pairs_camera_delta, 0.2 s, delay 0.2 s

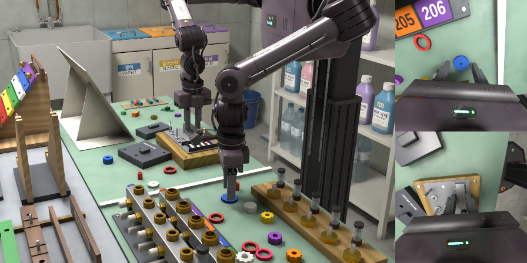R -16 -17 1562, 0 93 37, 91 -16 39, 24. L 80 146 1220, 0 93 37, -8 -37 93, 53. Base. Camera 613, 0 -93 -37

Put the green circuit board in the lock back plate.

R: position x=-2 y=-15 z=+3 rotation rx=-0.3 ry=-1.3 rz=-0.3 | L: position x=+0 y=+0 z=+0
